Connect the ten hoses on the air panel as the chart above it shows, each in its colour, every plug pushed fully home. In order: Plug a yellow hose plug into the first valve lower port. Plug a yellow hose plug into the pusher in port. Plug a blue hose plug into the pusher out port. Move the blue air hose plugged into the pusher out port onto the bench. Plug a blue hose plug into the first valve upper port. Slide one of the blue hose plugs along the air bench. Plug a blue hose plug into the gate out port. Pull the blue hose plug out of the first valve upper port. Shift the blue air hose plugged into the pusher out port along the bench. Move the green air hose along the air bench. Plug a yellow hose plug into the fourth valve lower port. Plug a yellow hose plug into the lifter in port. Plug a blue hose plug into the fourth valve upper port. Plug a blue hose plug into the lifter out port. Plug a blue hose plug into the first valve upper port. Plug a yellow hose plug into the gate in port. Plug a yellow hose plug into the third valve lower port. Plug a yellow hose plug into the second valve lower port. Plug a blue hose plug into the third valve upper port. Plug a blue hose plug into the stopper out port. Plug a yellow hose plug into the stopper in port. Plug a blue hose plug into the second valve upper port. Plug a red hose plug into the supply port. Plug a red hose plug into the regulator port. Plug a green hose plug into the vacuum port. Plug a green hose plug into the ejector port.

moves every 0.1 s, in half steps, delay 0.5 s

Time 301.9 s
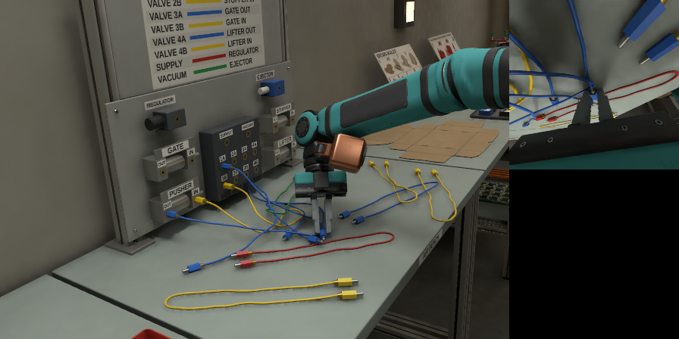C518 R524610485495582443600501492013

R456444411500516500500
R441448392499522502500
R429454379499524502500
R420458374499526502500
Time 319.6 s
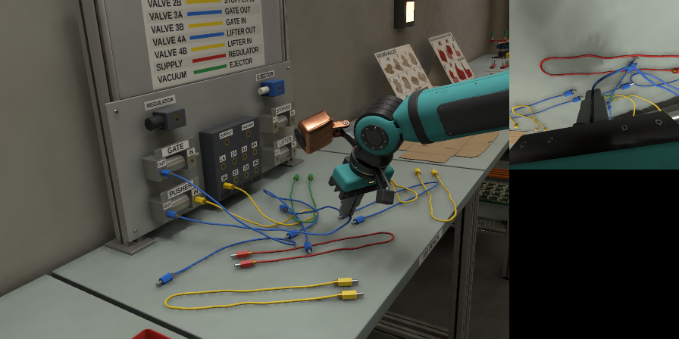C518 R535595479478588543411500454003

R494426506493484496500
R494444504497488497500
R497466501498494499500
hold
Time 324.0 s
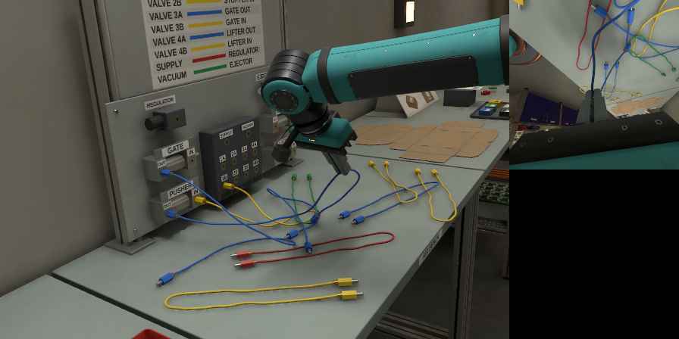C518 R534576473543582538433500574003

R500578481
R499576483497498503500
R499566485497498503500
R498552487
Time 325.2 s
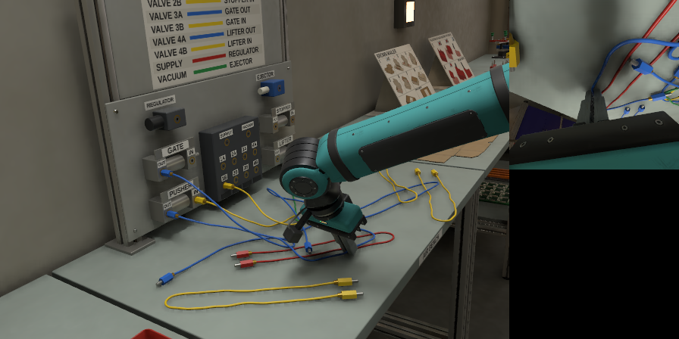C518 R535611466537587534432500573003

R503498499
R503490499
R503476499501500503500
R502458513501496503500
R501440536501492503500
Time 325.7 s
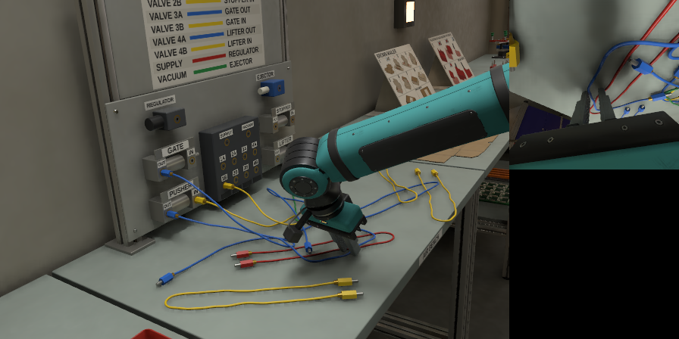C518 R535610466537587534432501573016

R497436571499484502513
R495442604497476501500
R492454630497470501526
R491462647499466502500
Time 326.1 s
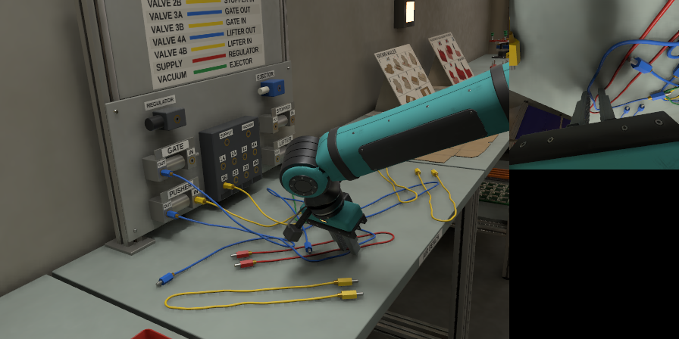C518 R535609466537587534432500573016

R490470655499464502513
R489476659499464502500
R484486661499462502514
R478496661499462502500
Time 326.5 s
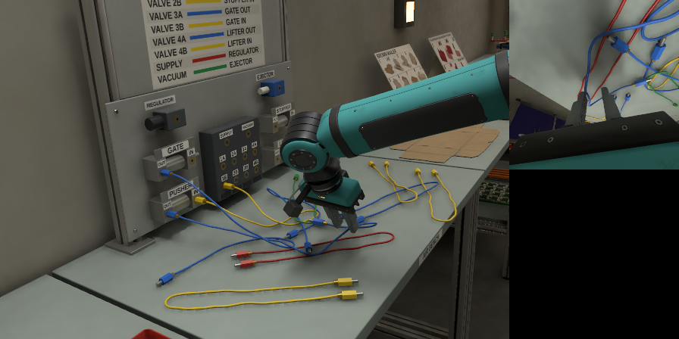C518 R534599478532587536425500566039

R472504659501462503500
R468512658501462503500
R466520651501464503500
R468526639499466502500
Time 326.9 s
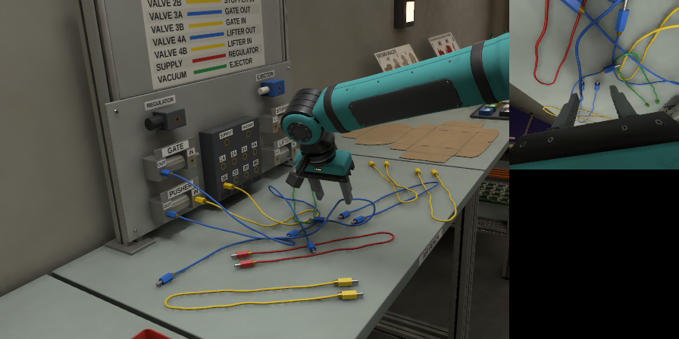C518 R532595500525588540415501552056

R472532621499470502500
R477538600501474503500
R484544573501482503500
R490548543502488501500
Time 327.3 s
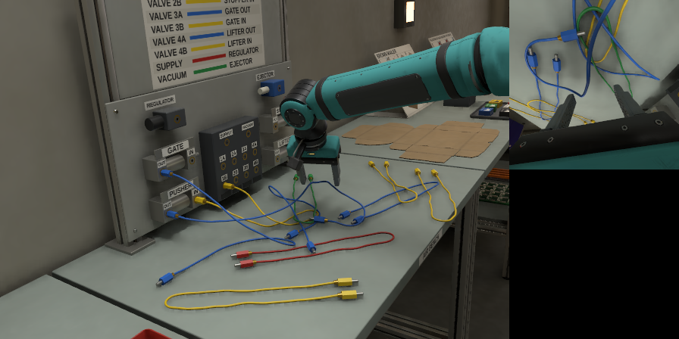C518 R527595526516589543406501533070

R497546522
R499542508
R501530503
R501518498
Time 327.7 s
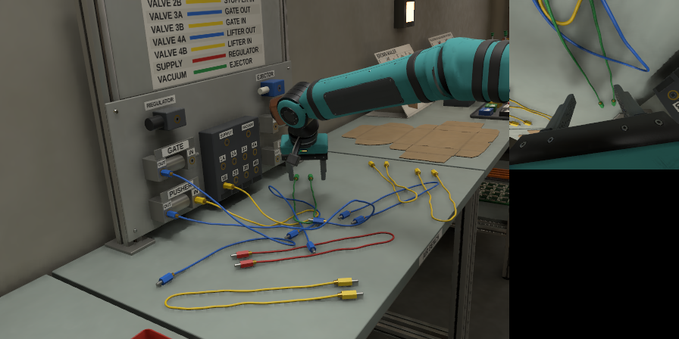C518 R522601548507590544401500515070

R501506498500500500460
R503498497500500500460
R503496499499500502460
R503496499499500502460
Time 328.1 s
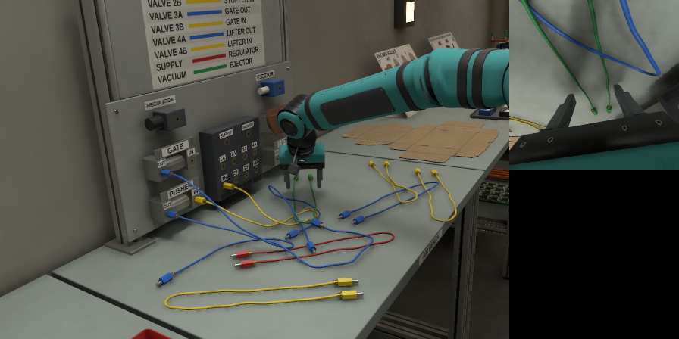C518 R520609554505589545401500510070

R503498499500500500490
R503498499500500500491
R503498499502500501493
R503496499502500501480
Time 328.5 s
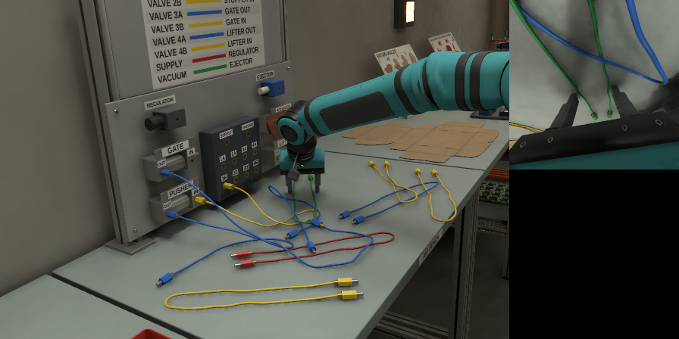C518 R520611554505589545401500510049

hold
R501496498500500500500
hold
hold
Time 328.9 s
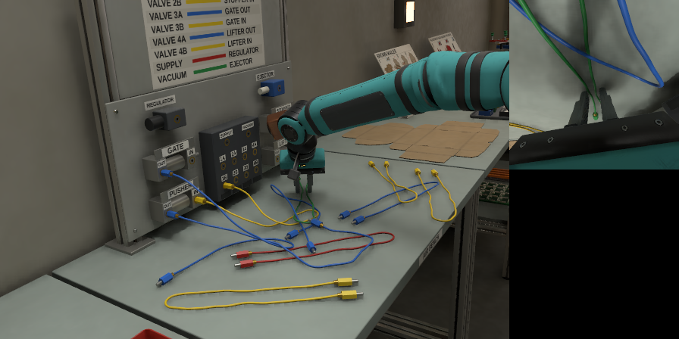C518 R520611554505589545401500510020

hold
hold
R505488510500502500500
R511478525500504500500
